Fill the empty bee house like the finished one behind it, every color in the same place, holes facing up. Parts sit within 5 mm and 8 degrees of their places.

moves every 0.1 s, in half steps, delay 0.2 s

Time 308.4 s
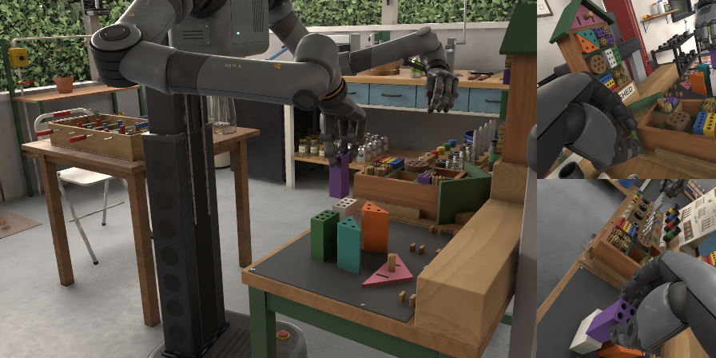C517 R536563494500600500565500576026t517525624i525567625m506567625r487540562e438512480 L609556592474585454481543588010t517466623i525440624m506440625r486440621e538533668

R597492551500496497500
R597494551 L500500500
R595494552500496500500
R595494552500496500500
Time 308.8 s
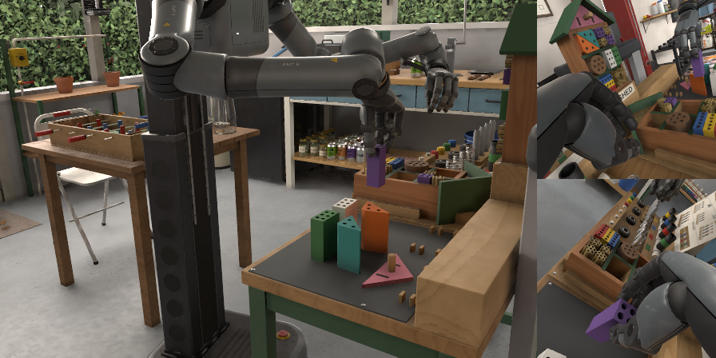C517 R560562507500600501562499578026t517525624i525567625m506567625r487540562e459518482 L609556592474585454481543588010t517466623i525440624m506440625r486440621e538534668

R597494551
R597494551500498497500
R597492551
R593494549499498498500
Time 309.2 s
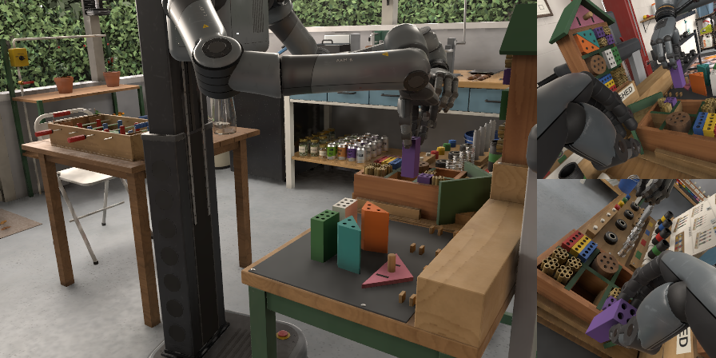C517 R578560517499600501561499580026t517525624i525567625m506567625r487540562e481518488 L609556592474585454481543588010t517466623i525440624m506440625r486440621e538534668

R576502539
R554510530
R528510514
hold
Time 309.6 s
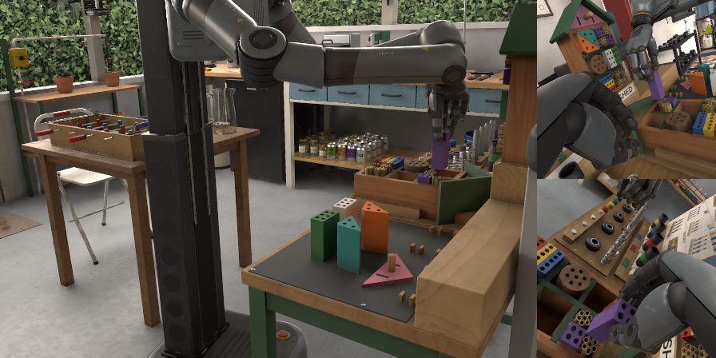C517 R595561526499600501560500580026t517525624i525567625m506567625r487540562e498514497 L609556593473585454481543588010t517466623i525440624m506440625r486440621e538534668

hold
L499498498
hold
hold
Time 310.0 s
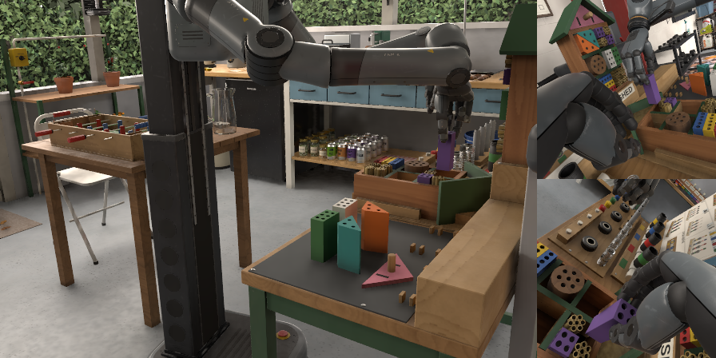C517 R596561526500600501560499580026t517525624i525567625m506567625r487540562e499514498 L609556592473585454481543588010t517466623i525440624m506440625r486440621e538534668

R498508501498500501500
R498516501t501505499r500501499
R498518501498498501500 L498500501
R500516500
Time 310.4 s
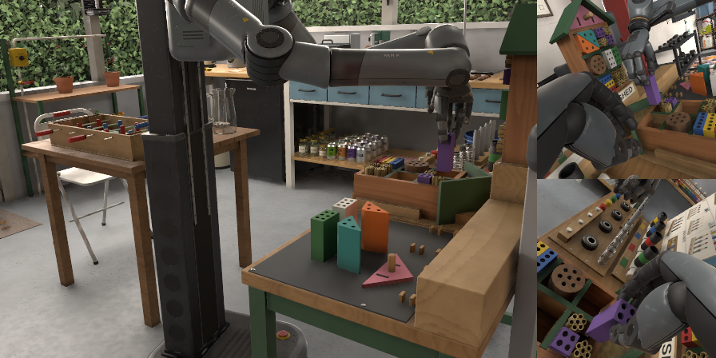C517 R596563527499600500560500580026t517525624i525567625m506567625r487541562e499515498 L609556592473585454481543588010t517466623i525440624m506440625r486440621e538534668

R498514501
R495516504
R497514502
R500512500
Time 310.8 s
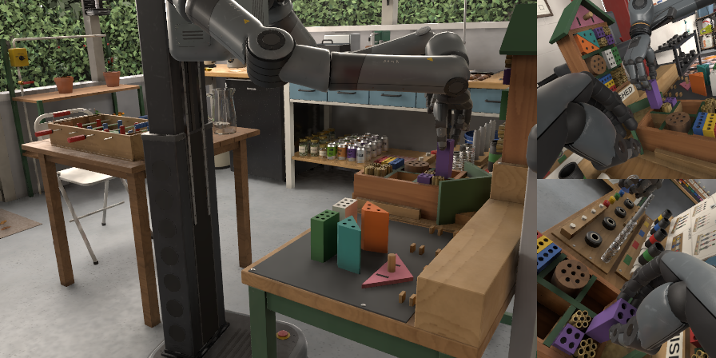C517 R595567527499600500559501581025t517525624i525567625m506567625r487541561e498516499 L609556592473584454481543588010t517466623i525440624m506440625r486440621e538534668

R500512500
R498512501
hold
R499502498
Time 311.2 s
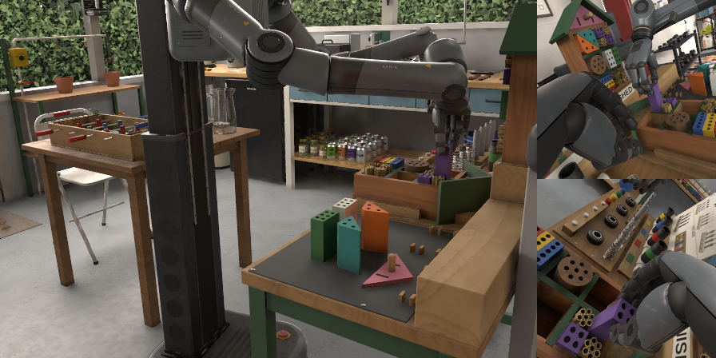C517 R595570527499600500559501581025t517525624i525567625m506567625r487541561e498517500 L609556592473585454481543588010t517466623i525440624m506440625r486440621e538534668

hold
hold
R502514499500500497500
R500530497500498497500
R499542498502498499500
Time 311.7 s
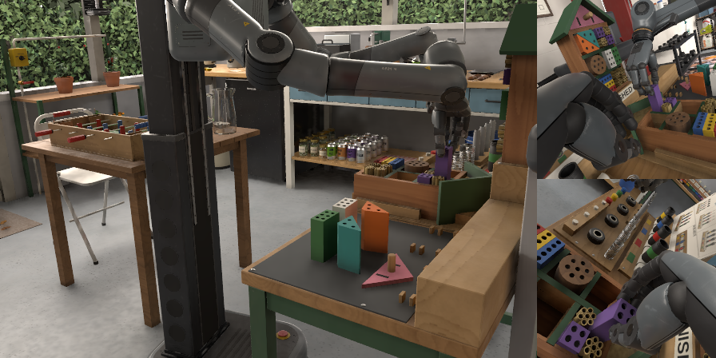C517 R595570527499600500559501581025t517525624i525567625m506567625r487541561e498517500 L609556592473585454481543588010t517466623i525440624m506440625r486440621e538534668

R500542500
R500534500
R500520500
R500510503
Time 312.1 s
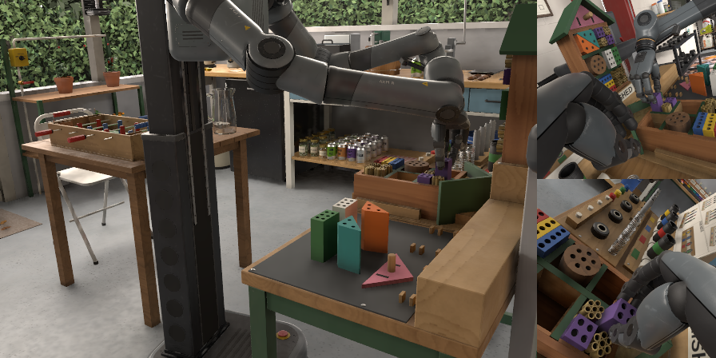C517 R595579526500600500558500581025t517525624i525567625m506567625r487541561e499519503 L609556592473585454481543588010t517466623i525440624m506440625r486440621e538534668

hold
hold
hold
Rt500503499m500499500
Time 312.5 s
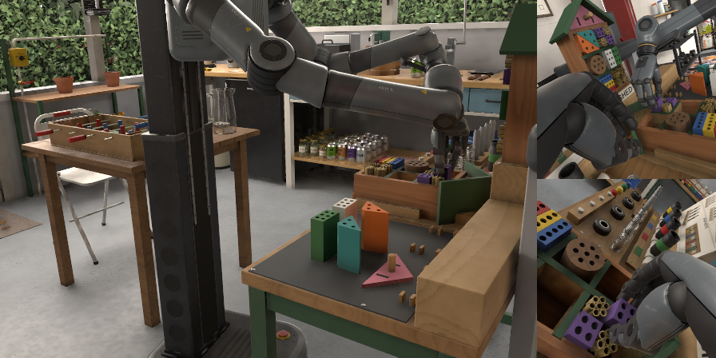C517 R595581527500600500558500581025t517525624i525567625m506567625r487541561e499520503 L609556592473585454481543588010t517466623i525440624m506440625r486440621e538534668

Rt500501500i500499500
Rt500499500i500501500m500501500
Rt500499500i500502500m500501500
Rt500498500i500502500m500502500
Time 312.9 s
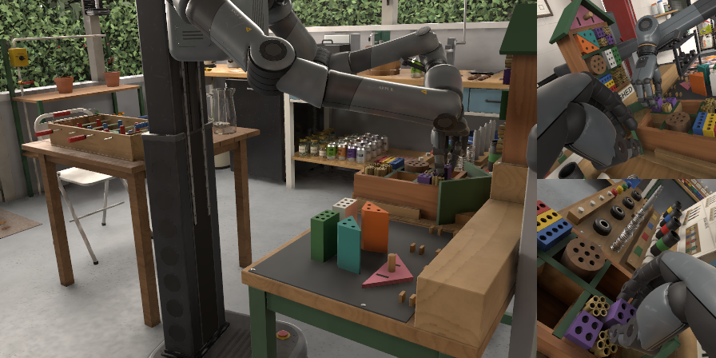C517 R595581527500600500558500581027t517524624i525568625m506568625r487541561e499520503 L609556592473585454481543588010t517466623i525440624m506440625r486440621e538534668

Rt500497500i500503500m500503500
Rt500494500i501505500m500506500r500500501
Rt500488500i501510500m500510500r500499503
Rt500482499i501514500m500514499r500499504
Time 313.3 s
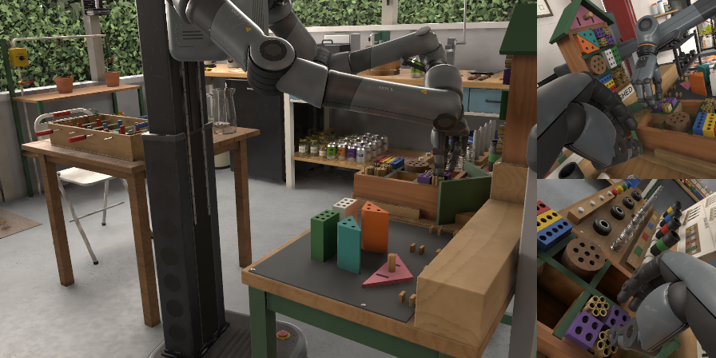C517 R595581527500600500558500581036t517520624i526573625m506573625r487541562e499520503 L609556592473585454481543588010t517466623i525440624m506440625r486440621e538534668

Rt500481499i501513500m500513500r500499504
Rt500491500m500508500
Rt500499500
Rt500504501
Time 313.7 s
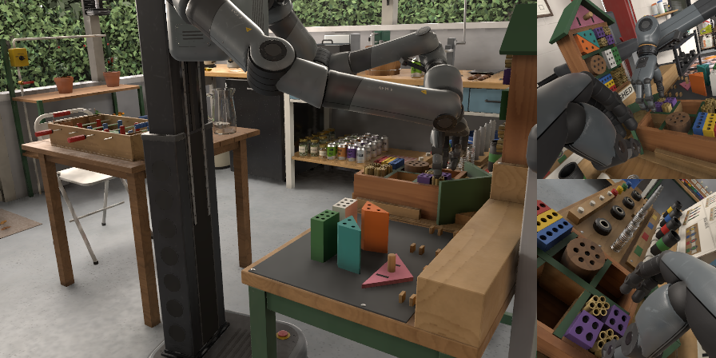C517 R595581527500600500558500581068t517502623i527587625m506587625r487540566e499520503 L609556592473585454481543588010t517466623i525440624m506440625r486440621e538534668

R500498500t500503500
R499492498
R488476491
R471464484e469506475
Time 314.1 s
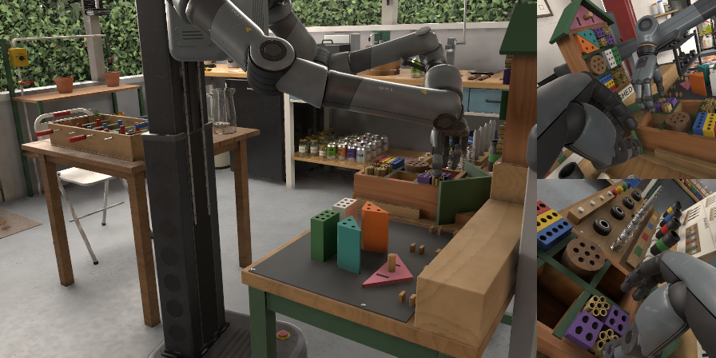C517 R595580526500600500558500581065t517506624i527588625m506587625r487540566e499520503 L609556592473584454481543588010t517466623i525440624m506440625r486440621e538534668

R446474470 L499498498
R423488460
R414498454
R413502452501498502500
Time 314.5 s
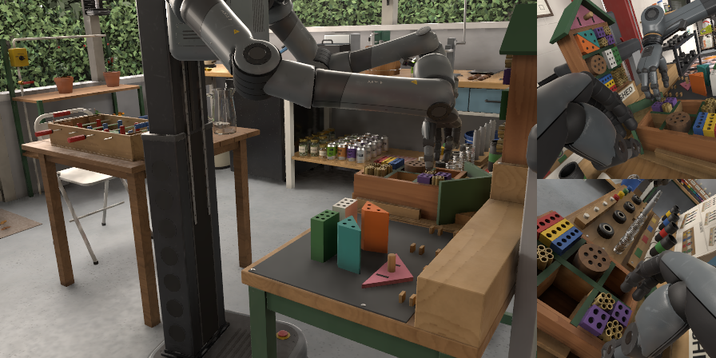C517 R582575519501600500558500581065t517506624i527588625m506587625r487540566e487522495 L609556592473584454481543588010t517466623i525440624m506440625r486440621e538533668

R414502454
R415502455
R415500455 L500500503
R415500455
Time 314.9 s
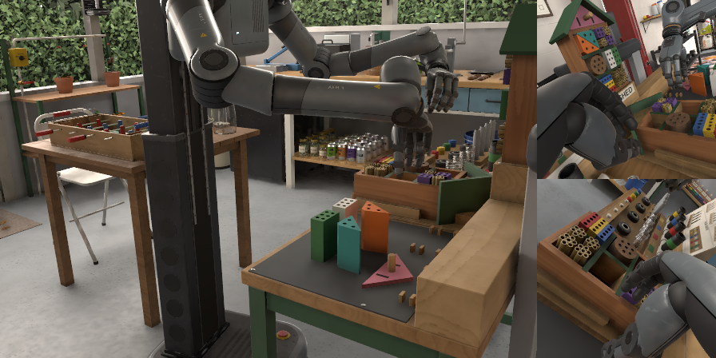C517 R566575510501600500558500582065t517506624i527588625m506587625r487540566e469523487 L609556592473584454481543588010t517466623i525440624m506440625r486440621e538533668

R414502454500498500500
R414502454
R414506454 L500500497
R421512456501500502500e431490501
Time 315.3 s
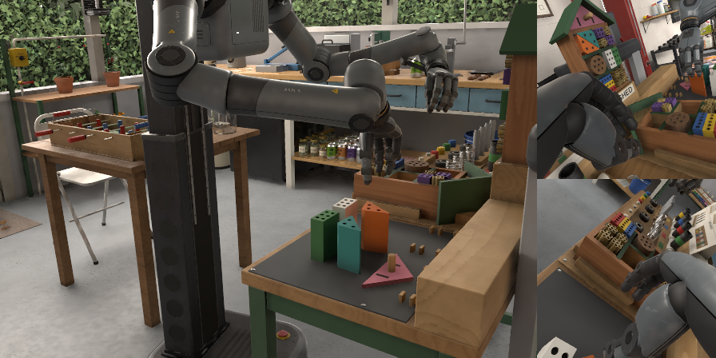C517 R545575499501600500557499582065t517506624i527588625m506587625r487540566e450520483 L609556592473584454481543588010t517466623i525440624m506440625r486440621e538533668

R446526470 L500500500
R472536486
R492526496
L501502502
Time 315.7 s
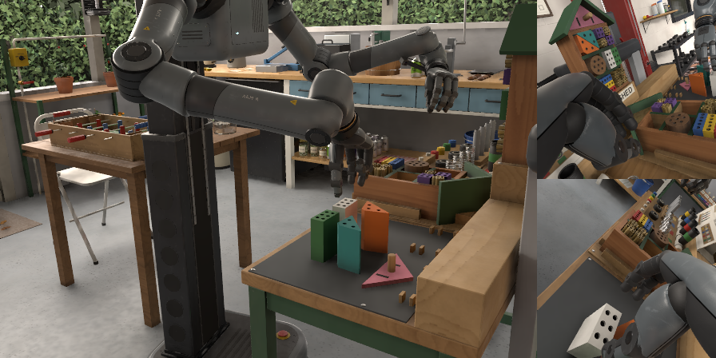C517 R535580493501600501557499582066t517506624i527588625m506587625r487540566e440519484 L609556592474585454481543588010t517466623i525440624m506440625r486440621e538534668

hold
hold
R497500500 L499498498
hold
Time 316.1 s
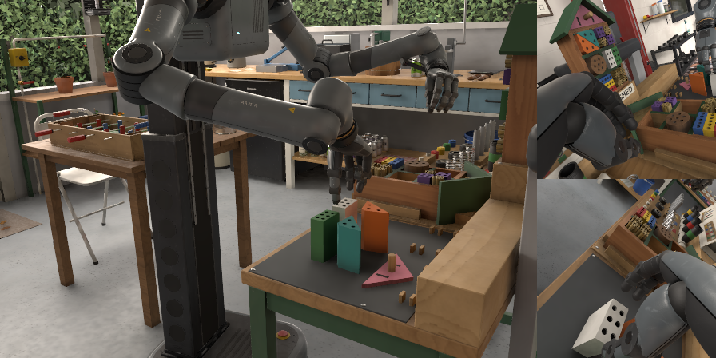C517 R535581493500600500557499582066t517506624i527588625m506587625r487540566e440519484 L609556592473585454481543588010t517466623i525440624m506440625r486440621e538534668

R500506500
R500520500
R498528501
R498528501
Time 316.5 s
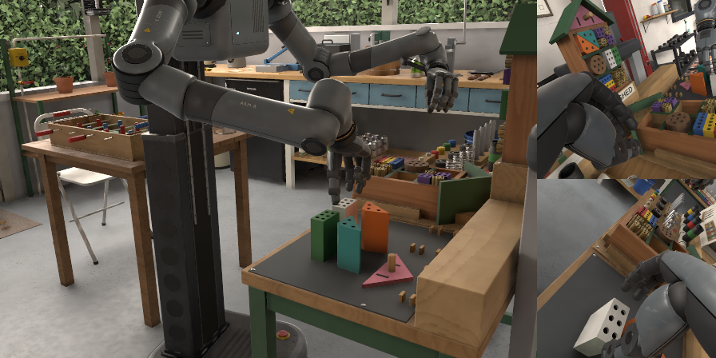C517 R534584493500600500557499582066t517506624i527588625m506587625r487540566e440520484 L609556592473585454481543588010t517466623i525440624m506440625r486440621e538534668

R498520501
hold
hold
hold
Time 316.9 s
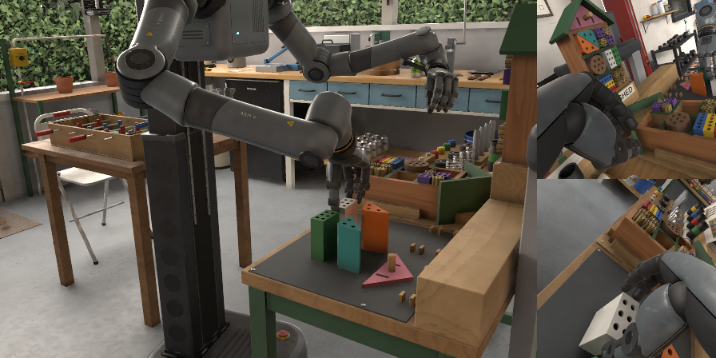C517 R534588493500600501557499582066t517506624i527588625m506587625r487540566e441521485 L609556592473585454481543588010t517466623i525440624m506440625r486440621e538534668

Rt500505500i500496500m500495500
hold
Rt500505500i500496500m500495500
Rt500505500i500496500m500495500
Rt500499500i500495500m500499500
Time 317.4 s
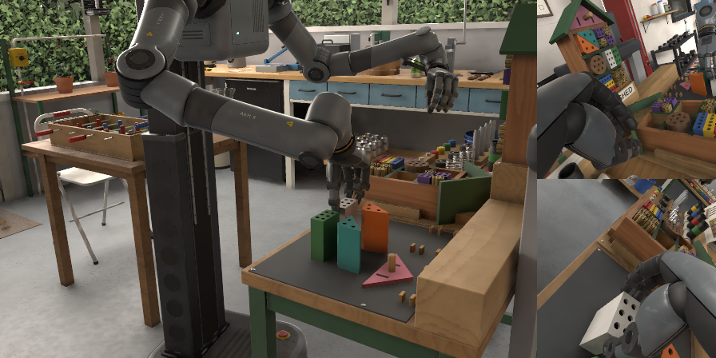C517 R534588493500600500557499582057t517510624i527583625m506583625r487540566e440521485 L609556592473585454481543588010t517466623i525440624m506440625r486440621e538534668

Rt500499500
Rt500504500i500500499m500498499
Rt500506500i500501500r500501498
Rm500498499r500500497
Ri500499500m500497500r500500497
Ri500498500r500500497e503488490
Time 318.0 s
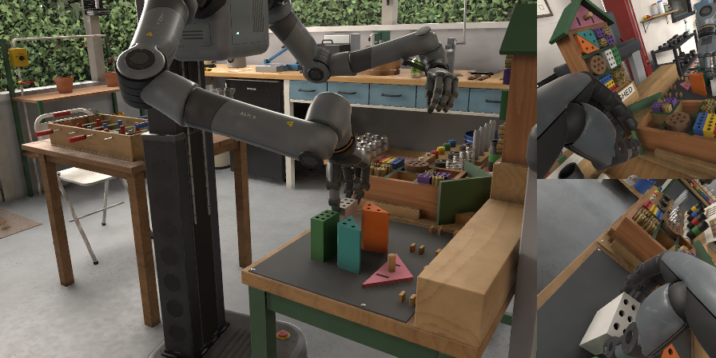C517 R534588493500600500557500582056t517511624i527583625m506582625r487541564e441521485 L609556592473585454481543588010t517466623i525440624m506440625r486440621e538534668

Rr500501498e507466475
Re510450466
R500500500e514446465
Re515446469
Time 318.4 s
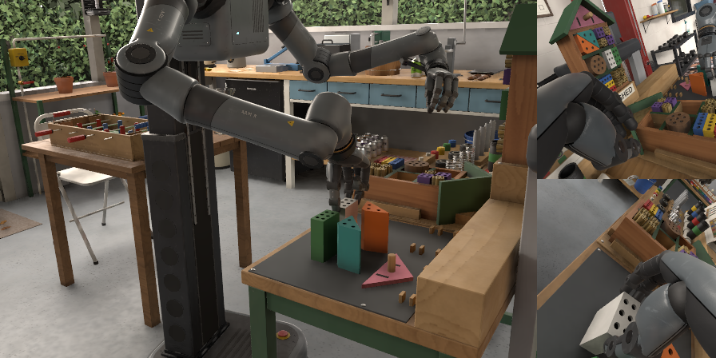C517 R534588493500600500557500582055t517511624i527582625m506582625r487541562e442515481 L609556592474585454481543588010t517466623i525440624m506440625r486440621e538534668

Re517448473
Re518452477
Re520454480
Re520456483
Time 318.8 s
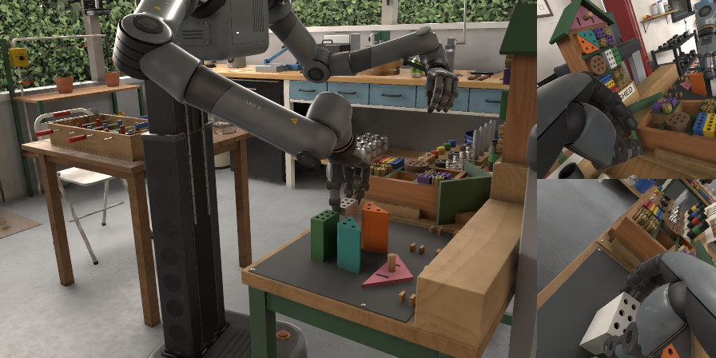C517 R534588493500600500557500582055t517511624i527582625m506582625r487541562e445504475 L609556592473585454481543588010t517466623i525440624m506440625r486440621e538534668

Re524460485
Re525458487
Re525462489
Re521466492
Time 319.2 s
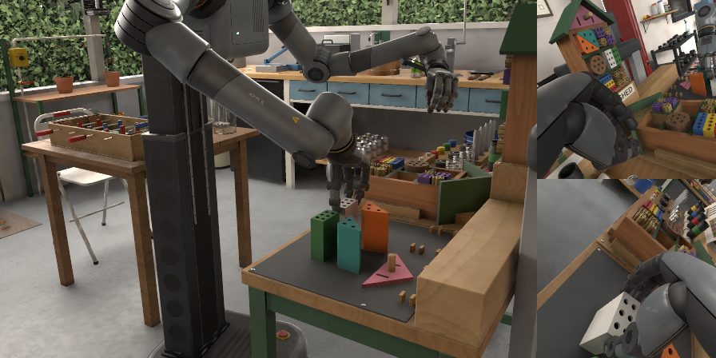C517 R534588493500600500557500582055t517511624i527582625m506582625r487541562e450494472 L609556592473585454481543588010t517466623i525440624m506440625r486440621e538534668

Re522468493
Re521468495
Re526468495
R500500500501500502500e528468497
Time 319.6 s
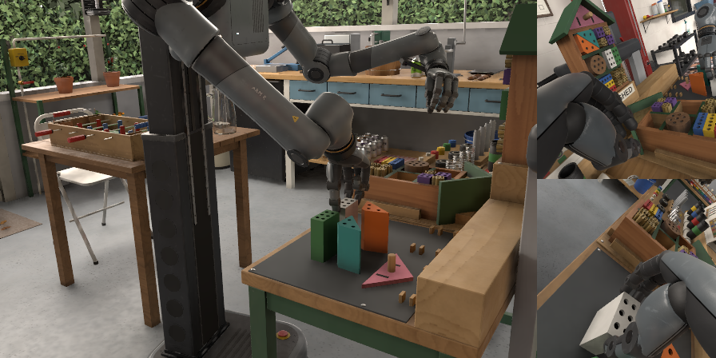C517 R534588493501600500557499582055t517511624i527582625m506582625r487541562e455487470 L609556592473585454481543588010t517466623i525440624m506440625r486440621e538534668

Re526470498
Re524470499
R498500501e524474499
Re523474501
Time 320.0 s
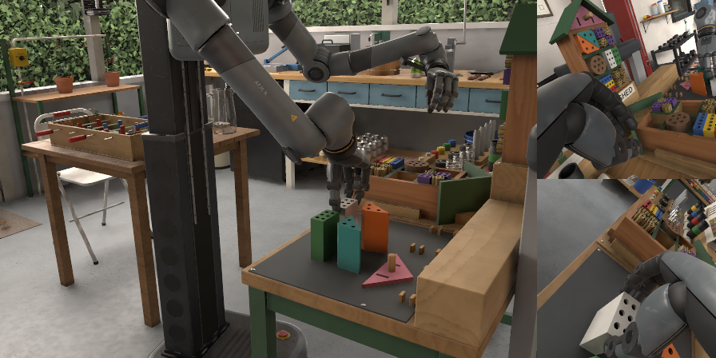C517 R534588493500600501557499582055t517511624i527582625m506582625r487541562e460480470 L609556592473585454481543588010t517466623i525440624m506440625r486440621e538534668

R498490501e516470501
R499472498
R499448498500506500500
R500424500498516501500
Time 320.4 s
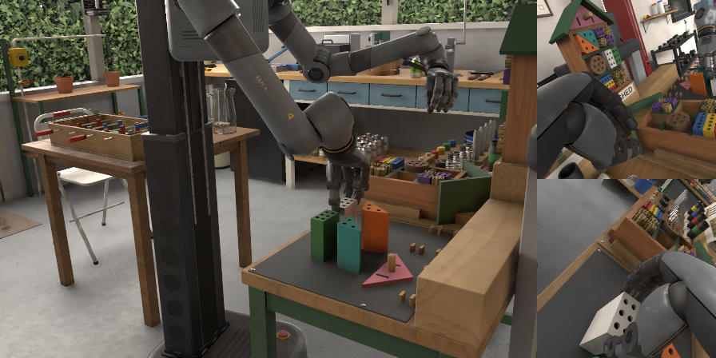C517 R534586493500600501557499582055t517510624i527582625m506582625r487541562e463474470 L609556592473585454481543588010t517466623i525440624m506440625r486440621e538533668

R505420506498524501500
R512432513501532502500
R521450522501536502500
R530464528501536502500
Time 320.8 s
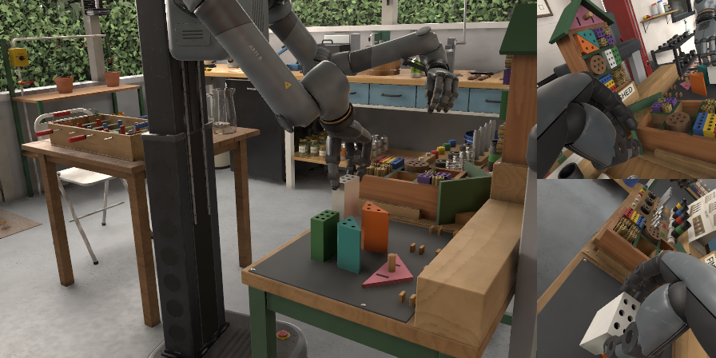C517 R535571494500600500568500573055t517510624i527582625m506582625r487541562e456464470 L609556592473585454481543588010t517466623i525440624m506440625r486440621e538533668

R532476531501534502500e510486503 L501500502
R534484532500534503500e522486503
R532488534500536503500
R532490534500536500500
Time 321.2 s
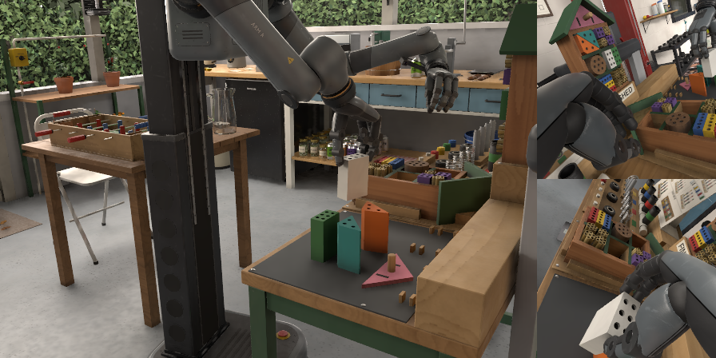C517 R542564501498600501587501550055t517510624i527582625m506582625r487541562e458459471 L609556592473585454481543588010t517466623i525440624m506440625r486440621e538534668

R530492530500534500500 L500500500
R527494527500530500500
R525494524502526499500e535482511
R522498523501528502500e528496507
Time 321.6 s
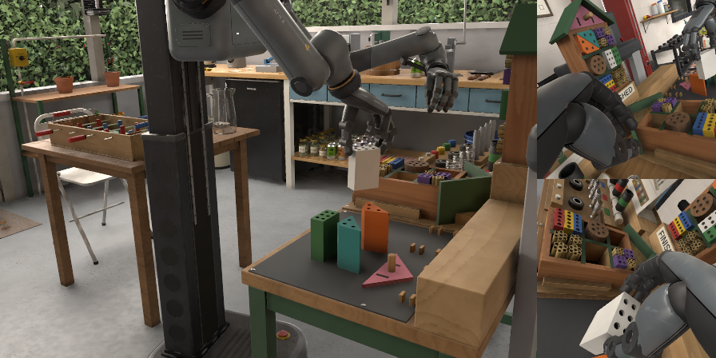C517 R548562507498600502596501529055t517510624i527582625m506582625r487541562e469451475 L609556592473585454481543588010t517466623i525440624m506440625r486440621e538534668

R522500523498532504500e537498510
R527498527497536502500e543500511
R531496532498536501500e543506511
R532498534498536501500e543510511
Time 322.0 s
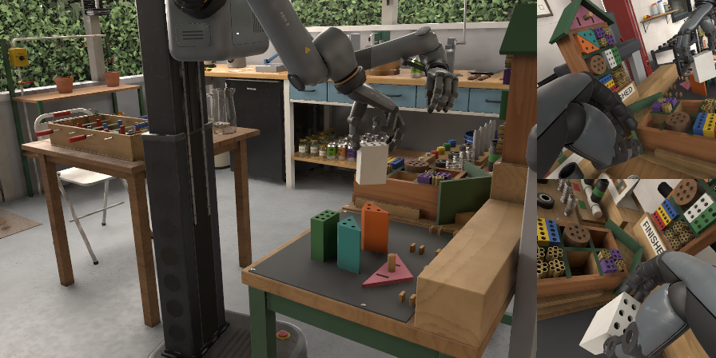C517 R554561513498600502600502502055t517511624i527582625m506582625r487541562e477450477 L609556592474585454481543588010t517466623i525440624m506440625r486440621e538534668

R533496535498536501500t501504500e548514515
R533496535498536501500e548516515
R533494535498534501500e546520516
R537496537498534501500e551528519
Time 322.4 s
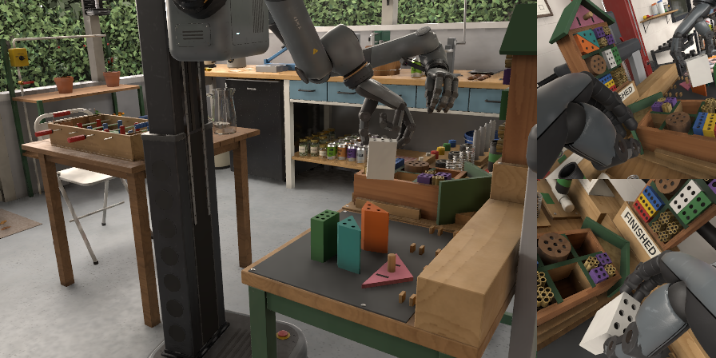C517 R561561521497600502597504475055t517510624i527582625m506582625r487541562e487453480 L609556592473585454481543588010t517466623i525440624m506440625r486440621e538534668

R541496539498536501500e554530523
R546494546498536501500
R551494552498534501500
R549498551498524501500
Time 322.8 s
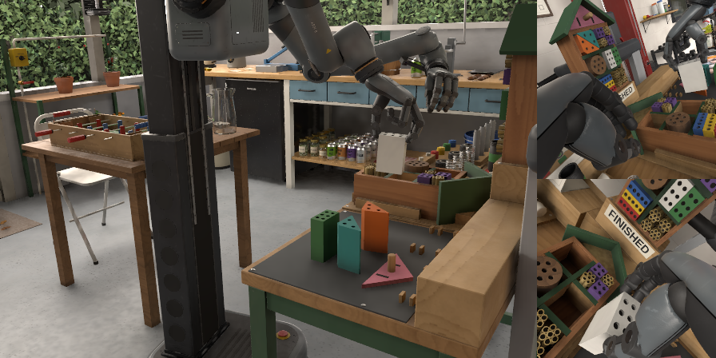C517 R570560529496600503586505450055t518510624i527582625m506582625r487541562e499459486 L609556592474585454481542588010t517466623i525440624m506440625r486440621e538534668

R542506544500512500500e549512543
R526508528
hold
hold
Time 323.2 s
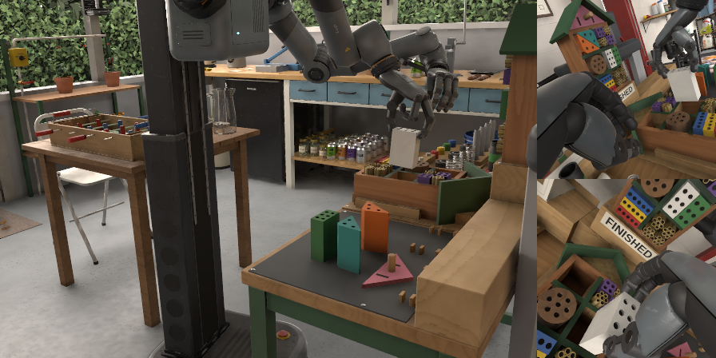C517 R579561539495600503580505440055t518510624i527582625m506582625r487541562e510462495 L609556593473584454481543588010t517466623i525440624m506440625r486440621e538533668

hold
hold
hold
R504518499498498501500
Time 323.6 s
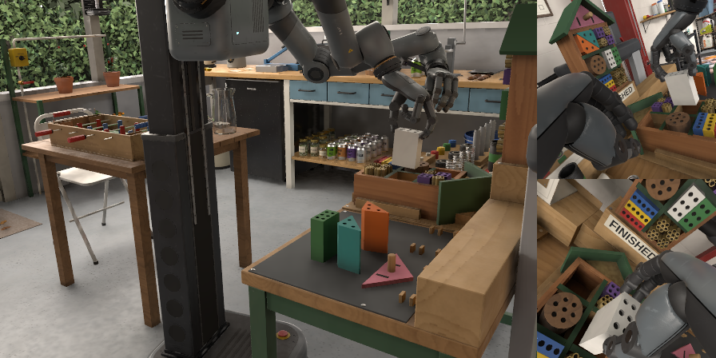C517 R579561539496600503580505440055t518510624i527582625m506582625r487541562e510462495 L609556592473585454481543588010t517466623i525440624m506440625r486440621e538534668

R507534500498496501500
R506530501500496500500 L500500500
R503516500
R502508499
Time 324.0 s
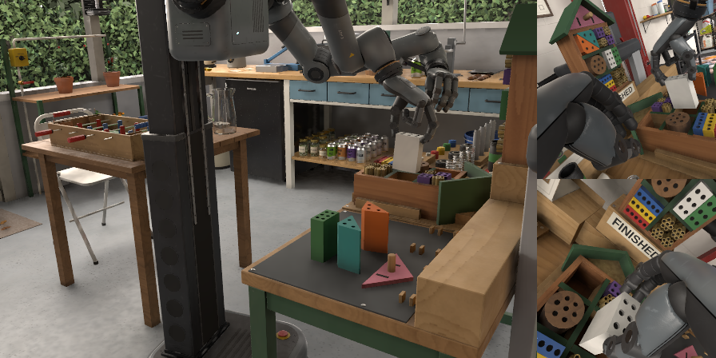C517 R580566539495600502581505442055t518510624i527582625m506582625r487541562e511465496 L609556592473585454481543588010t517466623i525440624m506440625r486440621e538534668

R500504497499500498500
R497506500496500495500
R495510504495500494500
hold
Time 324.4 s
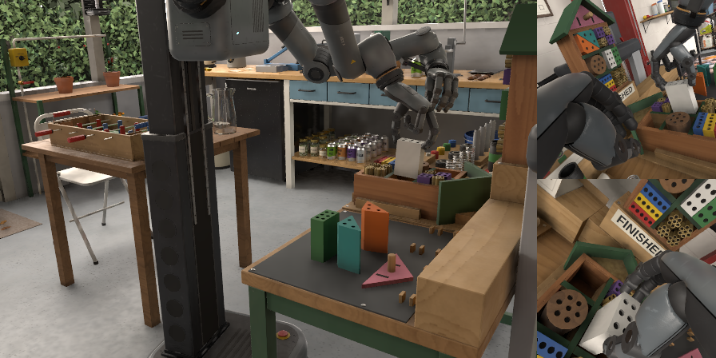C517 R580567538496600502581504442055t518510624i527582625m506581625r487541562e512467496 L609556592473585454481543588010t517466623i525440624m506440625r486440621e538533668

R498502501t499504500
hold
hold
R498514504499500496500 L499500498
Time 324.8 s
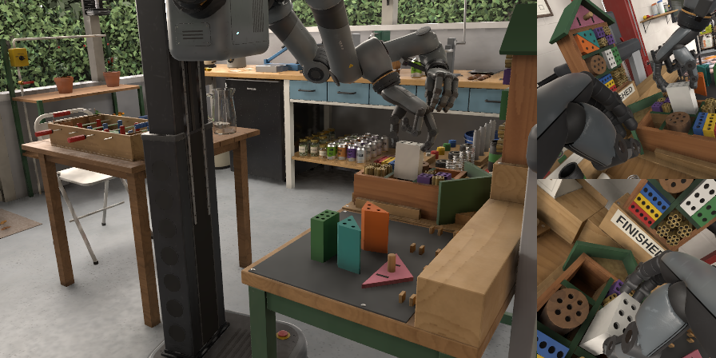C517 R580568539499600500581501442055t517510624i527582625m506581625r487541562e512468496 L609556592473585454481543588010t517466623i525440624m506440625r486440621e538534668

R496532505498500494500e509522508
R498544504e511530512
R501544502e510530510
R500536500e509526508
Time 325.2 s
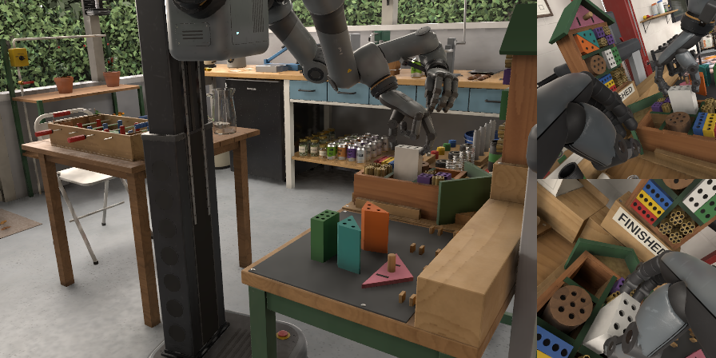C517 R579574540501600499581499442055t517510624i527582625m506581625r487541562e513472497 L609556592474585454481543588010t517466623i525440624m506440625r486440621e538533668

R497524500
R498510501
R500502500
hold
